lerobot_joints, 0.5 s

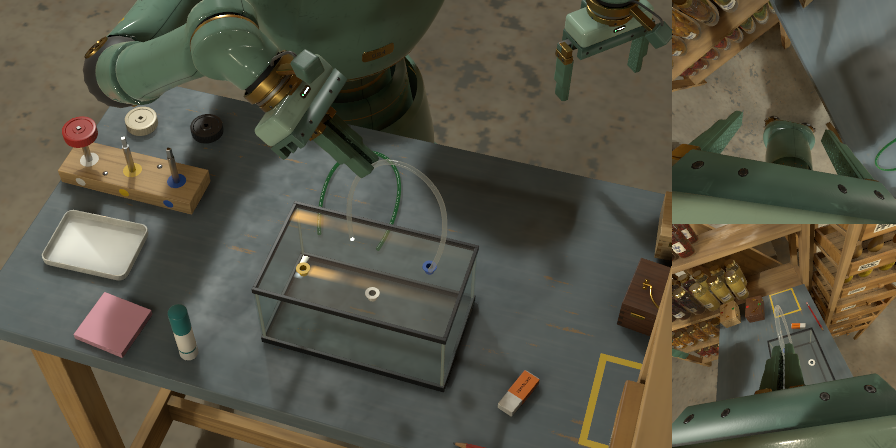R joints 110 48 -52 81 120 -96 23, 679 -265 297, 59 49 -64, 64 -77 0, 5. L joints 117 36 -83 97 144 -126 108, 547 162 124, 0 0 -100, 0 -100 0, 110. Torso joints 167. Camera 1459 -608 1245, -59 23 -78, 42 90 -6
{"right_j1.pos": 110.1, "right_j2.pos": 48.4, "right_j3.pos": -52.4, "right_j4.pos": 81.2, "right_j5.pos": 120.2, "right_j6.pos": -95.6, "right_j7.pos": 22.6, "right_grip.pos": 4, "left_j1.pos": 117.1, "left_j2.pos": 35.6, "left_j3.pos": -83.3, "left_j4.pos": 97.1, "left_j5.pos": 144.3, "left_j6.pos": -126.4, "left_j7.pos": 107.6, "left_grip.pos": 100, "t1.pos": 166.8}

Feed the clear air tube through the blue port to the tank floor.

{"right_j1.pos": 110.0, "right_j2.pos": 48.4, "right_j3.pos": -52.4, "right_j4.pos": 81.2, "right_j5.pos": 120.2, "right_j6.pos": -95.6, "right_j7.pos": 22.6, "right_grip.pos": 0, "left_j1.pos": 117.1, "left_j2.pos": 35.6, "left_j3.pos": -83.3, "left_j4.pos": 97.1, "left_j5.pos": 144.3, "left_j6.pos": -126.4, "left_j7.pos": 107.6, "left_grip.pos": 100, "t1.pos": 166.8}
